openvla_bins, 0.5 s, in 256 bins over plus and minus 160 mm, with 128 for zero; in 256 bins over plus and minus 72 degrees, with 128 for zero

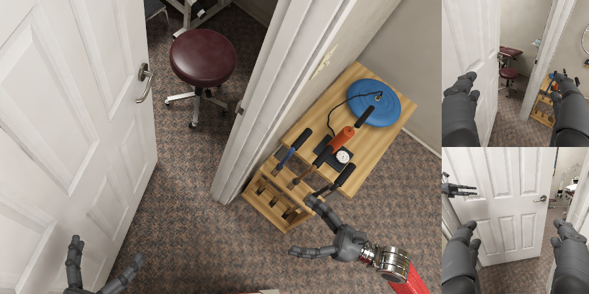R 218 208 873, -91 -37 19, 41 -78 47, 126, tips 18 -74 147, 18 74 147, -18 74 147, -18 -74 147. L -255 238 745, 24 -78 58, 97 23 -9, 126, tips 18 74 147, 18 -74 147, -18 -74 147, -18 74 147. Camera 1891, 14 -42 -90

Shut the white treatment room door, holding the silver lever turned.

122 144 173 125 128 127 255 128 128 128 128 128 128 128 128 128 128 128 128 123 144 161 128 128 128 255 128 128 128 128 128 128 128 128 128 128 128 128
